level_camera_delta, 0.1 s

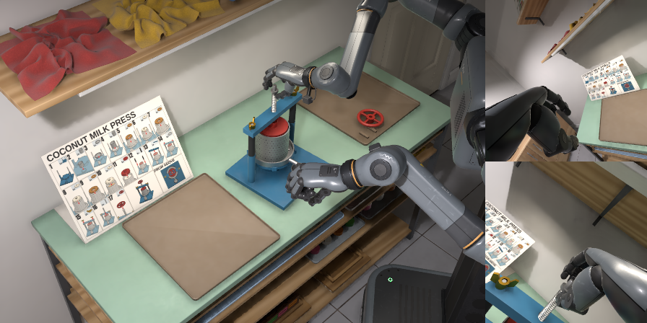R 92 1119 1438, -38 88 29, -69 -48 54, 26, tips 16 26 124, 25 69 124, 6 68 125, -13 40 66. L 131 1006 907, -33 94 7, 92 34 -20, 24, tips 17 -18 124, 26 -74 125, 6 -44 75, -13 -40 66. Base. Camera 2236, 0 70 71, 100 0 0

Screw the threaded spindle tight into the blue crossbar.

R502499502500447500501t500500500i500500500m500500500r500500500 L502498503500500500501t500501500i499500500m500500500r500500500 B500500500
